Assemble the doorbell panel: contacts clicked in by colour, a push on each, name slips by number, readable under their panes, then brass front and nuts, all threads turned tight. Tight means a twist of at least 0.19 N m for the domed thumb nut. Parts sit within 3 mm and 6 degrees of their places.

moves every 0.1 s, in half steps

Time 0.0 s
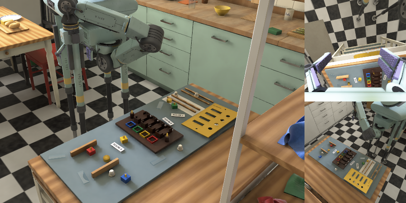C532 R420637551500600500585500553120e502612559

hold
B501498501
B505493504
B511485509
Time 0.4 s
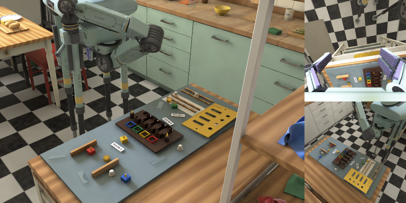C532 R420637549499600500584500554120e502612558

B516477514
B520471517
B523467519
B527463522
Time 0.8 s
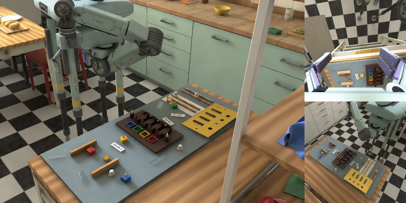C532 R420637535499600500581500558120e501613549

B528461523
B529460524
B527462523
B526464522
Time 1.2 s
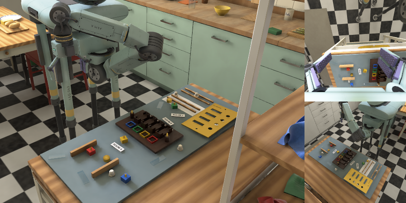C532 R421637516499600500577500564120e501613536

B523468520
B519473516
B514480512
B509487508
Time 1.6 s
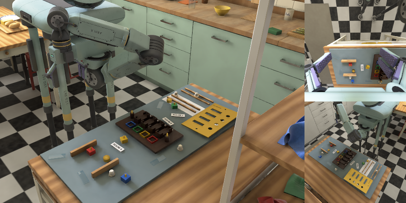C532 R422637504499600500574500567120e502613526

B504494504
hold
hold
hold
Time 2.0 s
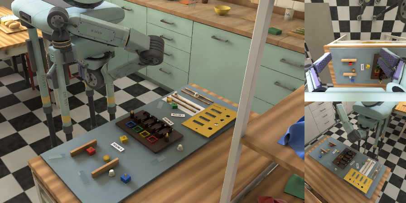C532 R423637504499600500574500567120e502613525

hold
R504506491500500500460
R512514481500500500460
R523528464500500500460
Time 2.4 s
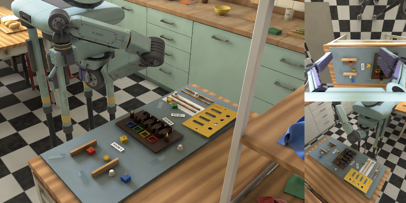C532 R424639501499600500574500567114e503614525

R532540448500500500460
R541548434500502500460
R547556424500502500460
R550560419500500500460e522538499
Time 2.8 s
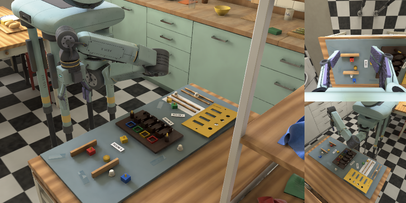C532 R433650486499600501575500567079e507624522

R551564417498500498460e520518514
R550562421498500498466e516520509
R547564426e514532497
R538564438
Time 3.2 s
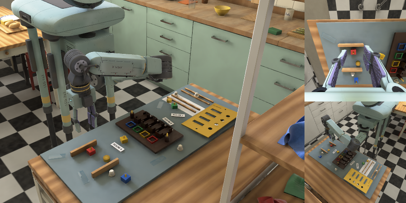C532 R444664470499600501575500567043e511629523

R527560455498502498500
R516550472e507512505
R507540486e505490515
R503526495e503488512
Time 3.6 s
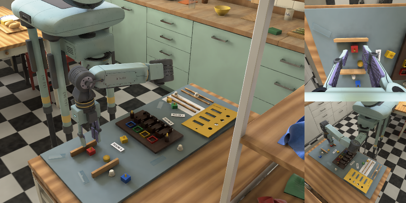C532 R447674465500600501575500566040e512633523

R500516500e504496507
R500508500
hold
R500500500
hold
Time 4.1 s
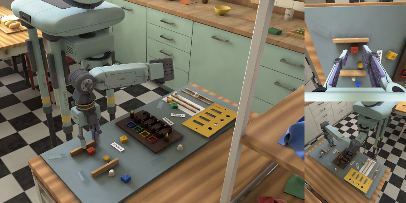C532 R447676465500600500575500566040e512632524

hold
hold
R500506498500498500492
R499516496500496500500
R499526496
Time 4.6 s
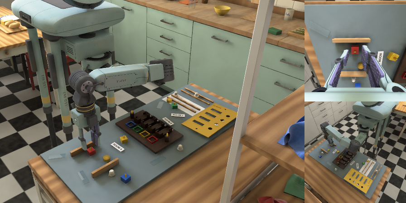C532 R446678464500600500574500567033e512633523

R500530498
R500526498
R500520498
R500512500
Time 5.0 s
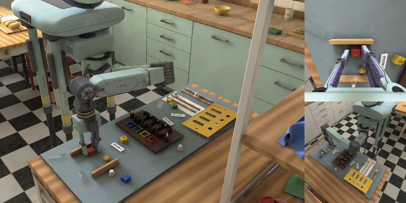C532 R446683464500600500574500567032e513635523

hold
hold
R500498500498498500481
hold
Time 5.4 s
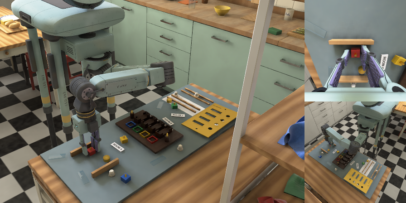C532 R446683464500600500574500568032e513635523

R500500500500500500500
hold
hold
hold
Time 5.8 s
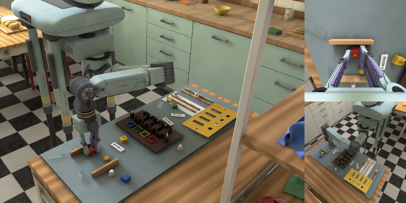C532 R446683464500600500574500568024e513635523

hold
hold
R500488500
R502474500
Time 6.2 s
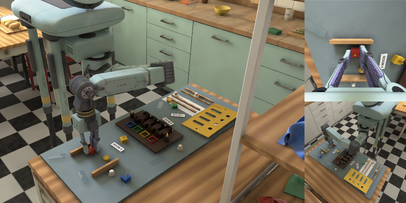C532 R446681464500600500574500568023e513635523

R506456501500496500500
R513444503500490500500
R531438510500476500500
R551444515500460500500
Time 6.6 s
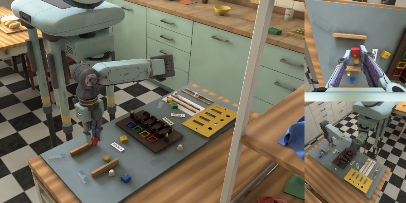C532 R451670465500600500565501576023e513630526

R574460520500442500500
R591478523500428500500
R604492526500416500500
R611498531502412500500
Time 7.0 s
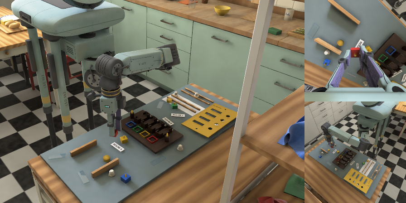C532 R471666471500600499514501599023e518625542

R614500532502410500500
R609502529500414498500
R604508526500418498500
R592514525500428498500
